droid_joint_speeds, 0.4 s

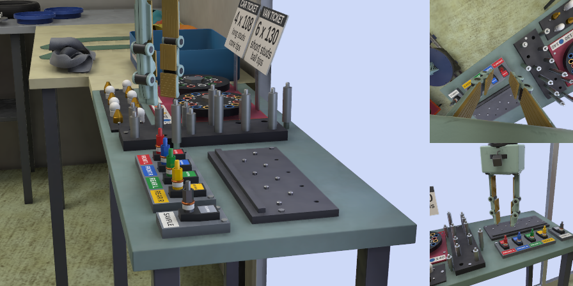R joints 28 38 90 0 52 105, 769 -390 943, 0 0 -100, 73 -68 0, 50. Torso joints 18. Camera -410 -229 1208, 93 -20 -29, -21 -98 0

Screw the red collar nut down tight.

[0.00, -0.05, -0.04, 0.00, 0.09, 0.00, 0.72, 0.000]
